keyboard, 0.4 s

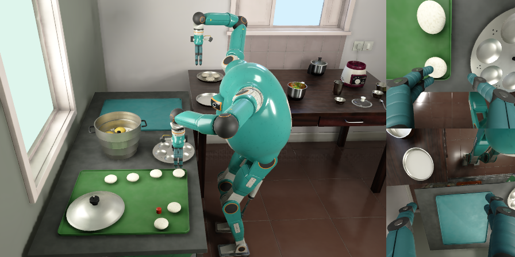R 42 715 2048, 0 100 0, 4 0 -100, 126, tips 0 -75 146, 12 74 147, -12 74 147. L -50 980 1375, 1 100 0, 0 0 100, 64, tips 0 41 145, 12 -40 147, -12 -40 147. Base. Camera 1046, 1 51 86, 100 -2 0

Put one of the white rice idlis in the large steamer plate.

L> d6 f14 s24 q2
